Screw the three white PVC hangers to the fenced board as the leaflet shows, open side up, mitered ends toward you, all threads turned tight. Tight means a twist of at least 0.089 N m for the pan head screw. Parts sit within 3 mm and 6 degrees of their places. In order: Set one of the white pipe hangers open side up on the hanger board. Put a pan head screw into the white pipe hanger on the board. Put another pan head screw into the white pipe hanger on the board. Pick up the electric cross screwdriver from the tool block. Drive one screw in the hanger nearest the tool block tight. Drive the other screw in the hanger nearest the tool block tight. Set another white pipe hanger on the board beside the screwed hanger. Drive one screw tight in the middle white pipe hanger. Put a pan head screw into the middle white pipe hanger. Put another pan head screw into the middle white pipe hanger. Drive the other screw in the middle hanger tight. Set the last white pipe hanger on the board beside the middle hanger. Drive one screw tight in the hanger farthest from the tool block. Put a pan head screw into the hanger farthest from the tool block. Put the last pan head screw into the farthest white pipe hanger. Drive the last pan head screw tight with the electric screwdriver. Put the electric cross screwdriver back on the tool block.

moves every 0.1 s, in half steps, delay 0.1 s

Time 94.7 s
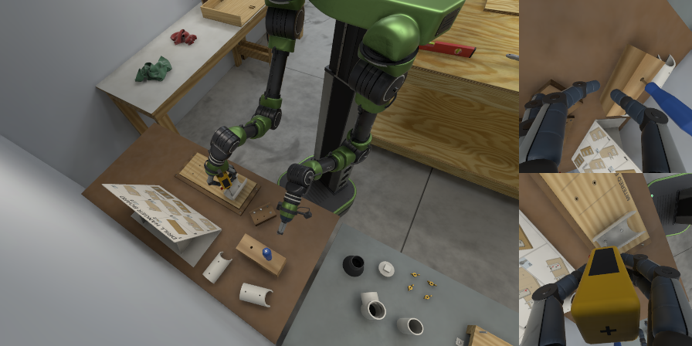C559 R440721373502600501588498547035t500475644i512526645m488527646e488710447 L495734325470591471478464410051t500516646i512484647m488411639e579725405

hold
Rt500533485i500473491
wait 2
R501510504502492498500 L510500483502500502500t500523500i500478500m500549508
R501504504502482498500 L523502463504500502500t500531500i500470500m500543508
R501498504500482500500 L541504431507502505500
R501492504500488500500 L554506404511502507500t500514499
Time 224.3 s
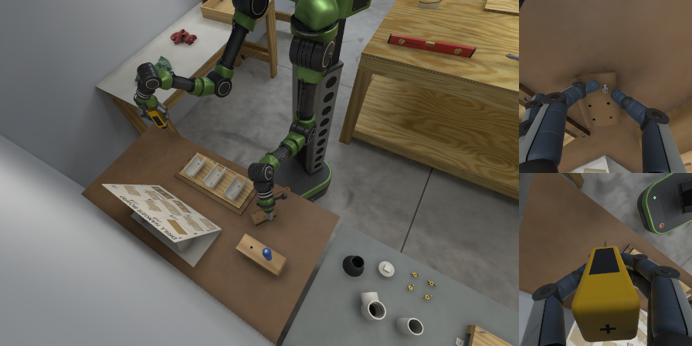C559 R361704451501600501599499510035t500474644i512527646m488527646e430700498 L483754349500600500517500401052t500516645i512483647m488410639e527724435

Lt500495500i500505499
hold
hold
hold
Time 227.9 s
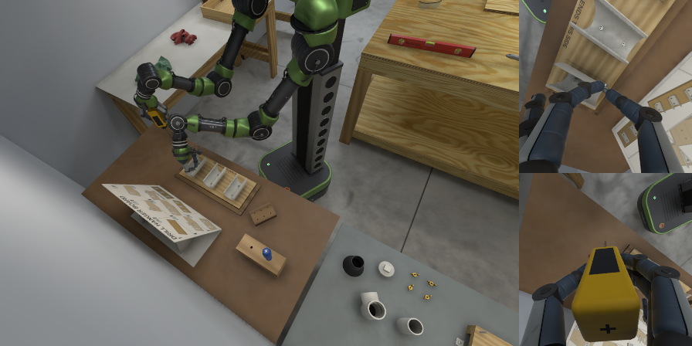C559 R361704452501600501599499510035t500474644i512527646m488527646e430700498 L395733402501600500489500401041t500509645i512490647m488410639e477707434

L461562525
L487560510
L498548504
L502536500
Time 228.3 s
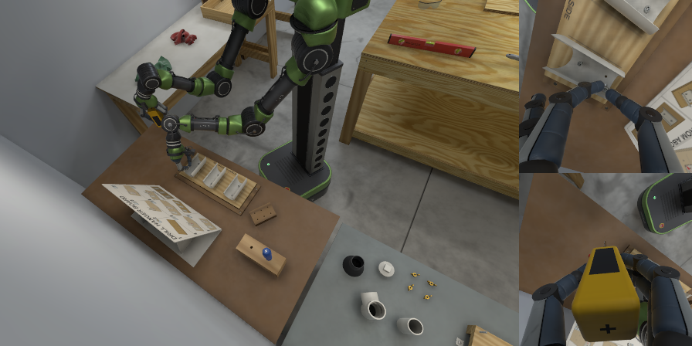C559 R361704452501600501599499510035t500474644i512527646m488527646e430700498 L386742408501600500486500401041t500509645i512490647m488410639e473704436

L504524501
L504516501
hold
hold
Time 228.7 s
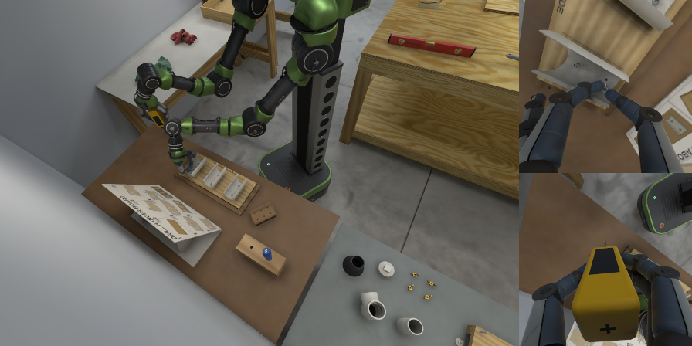C559 R361704452501600501599499510035t500474644i512527646m488527646e430700498 L386747408500600500486500401041t500509645i512490647m488410639e474704436

hold
L502498500
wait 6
L502504498504500497500
L502510496509500493500
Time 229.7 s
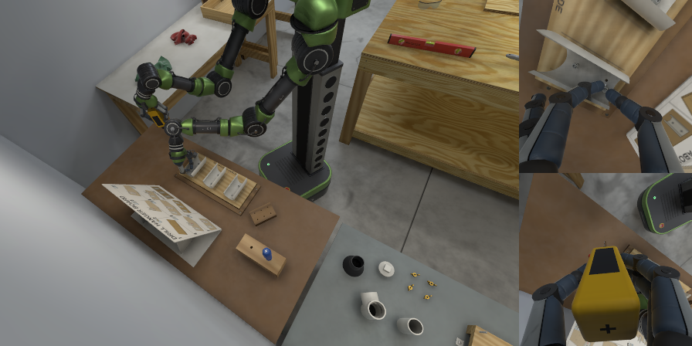C559 R361704452501600501599499510035t500474644i512527646m488527646e430700498 L386748408500600500486500401041t500509645i512490647m488410639e474705436

L502516496511500493500
L500518498509500493500
L500516498506500497500
L502514500
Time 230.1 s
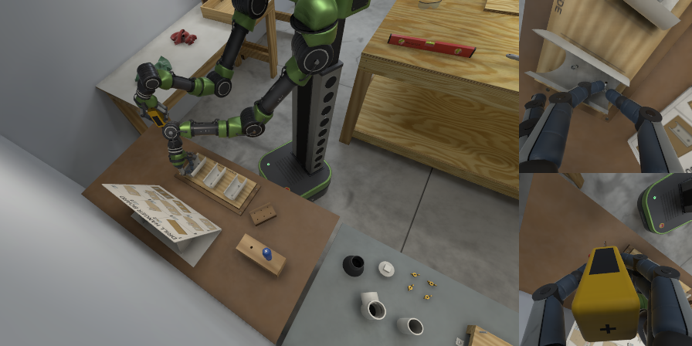C559 R361704452501600501599499510035t500474644i512527646m488527646e430700498 L386750408504600505486506401041t500509645i512490647m488410639e472703435

L504510501
L504508501
hold
hold
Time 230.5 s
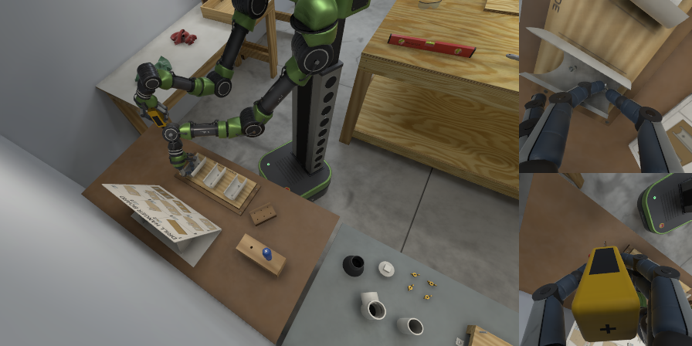C559 R361704452501600501599499510035t500474644i512527646m488527646e430700498 L386752408504600507486507401041t500509645i512490647m488410639e472703434

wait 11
L504500501
L504502501
L504506501
L504506501
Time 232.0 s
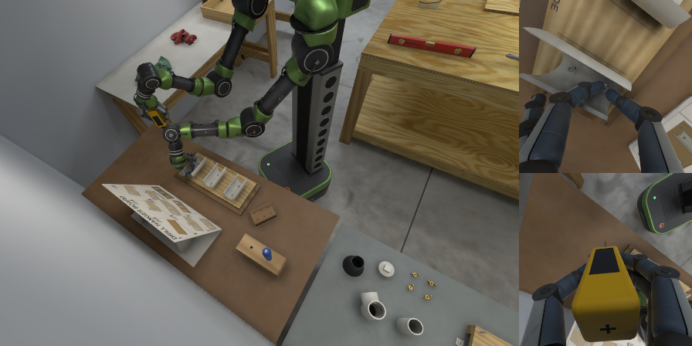C559 R361704452501600501599499510035t500474644i512527646m488527646e430700498 L386753408504600506486507401041t500509645i512490647m488410639e472703434

hold
L502502500
hold
hold
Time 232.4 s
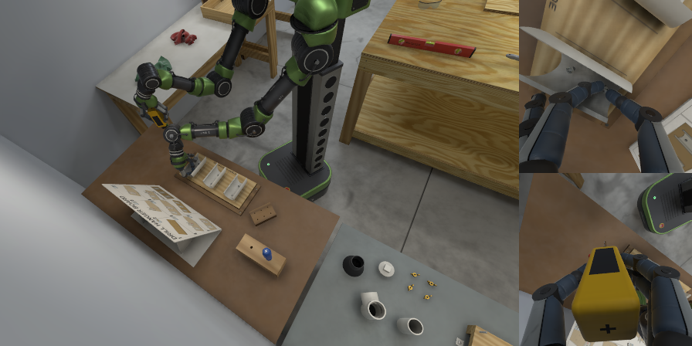C559 R361704452501600501599499510035t500474644i512527646m488527646e430700498 L386754408504600506486507401041t500509645i512490647m488410639e472703434

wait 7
Lt500503499i500497499
hold
Lt500503499
Lt500505500i500496500
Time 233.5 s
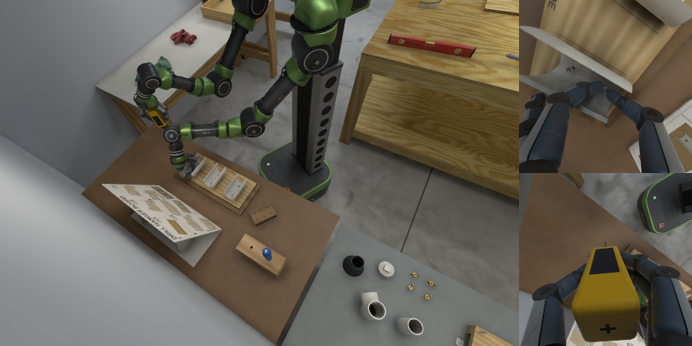C559 R361704452501600501599499510035t500474644i512527646m488527646e430700498 L386754408504600506486507401043t500510644i512488647m488410639e472703434

Lt500506501i500497501
Lt500504502
hold
Li500499500
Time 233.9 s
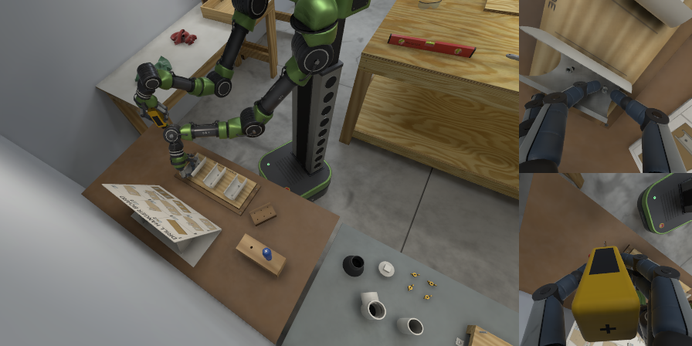C559 R361704452501600501599499510035t500474644i512527646m488527646e430700498 L386754408504600506486507401052t500516645i512484647m488410639e472703434

Lt500499500
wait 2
L504486501
R504496499 L504474501
R518496486500498500500 L504454501
R536496470 L504436497
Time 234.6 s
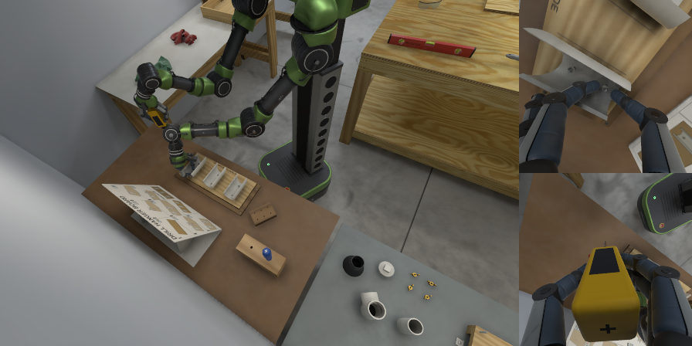C559 R361704451501600501599499510035t500474644i512527646m488527646e430700498 L386752408504600506486507401051t500516646i512484647m488410639e472703434

R563494448498494502500 L515422474496504503500
R584494428498494502500 L533414444489506509500
R599494416498492502500 L551420412484510516500
R609494407498492500500 L564432389479512520500
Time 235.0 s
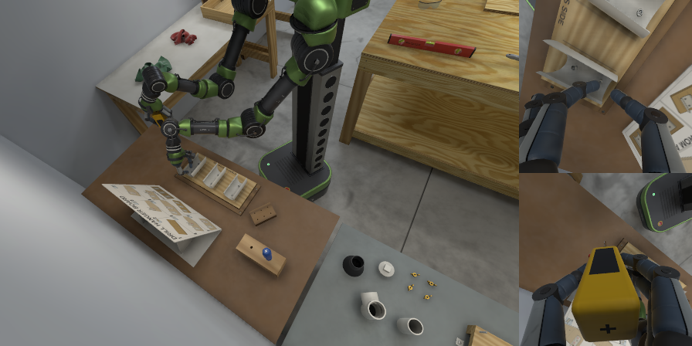C559 R369704444501600500599500513035t500474644i512527646m488527646e434700495 L388741403502600503484504401051t500516646i512484647m488410639e473703433

R611494405498490500500 L572442376477514521500
R609496405498490500500 L575448370475514523500
R602502414498490500500 L575450368473514523500
R588512424498492500500 L575450370473514523500
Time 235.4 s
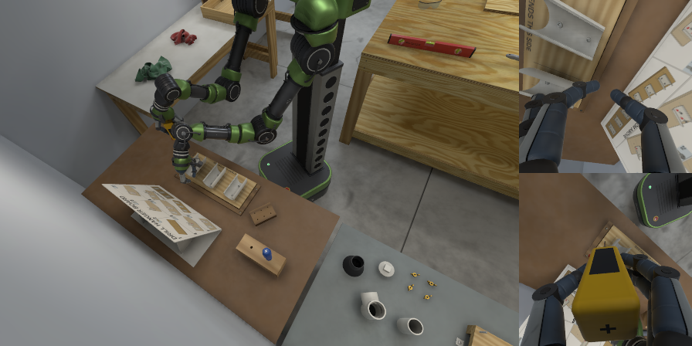C559 R385703429500600499598500517035t500474644i512527646m488527646e441700489 L398732384490599493477491403051t500516646i512484647m488410639e483710429

R563526448 L575450370473514523500
R538538471 L573452372475514523500
R517542490 L567456384477514521500
R506536499 L557462398479512520500
